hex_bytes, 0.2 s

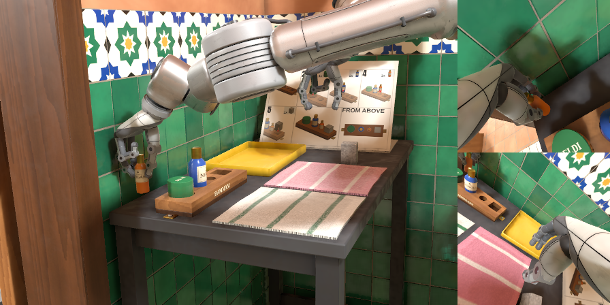R 232 185 1350, 0 100 -1, -90 0 43, 53, tips 13 16 134, 26 85 135, 7 85 136, -11 43 71. L -204 284 1114, 0 100 0, 89 0 -46, 20, tips 16 -32 134, 26 -69 136, 7 -68 135, -11 -44 66. Base. Camera 1186, -1 22 98, 100 4 0

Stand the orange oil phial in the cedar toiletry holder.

8008008008008008007DA80080080080080080080080080080080080080780F5DB7FA80B8CCF478067CE7E17FC81A7F38038187F18007F37DB800800800
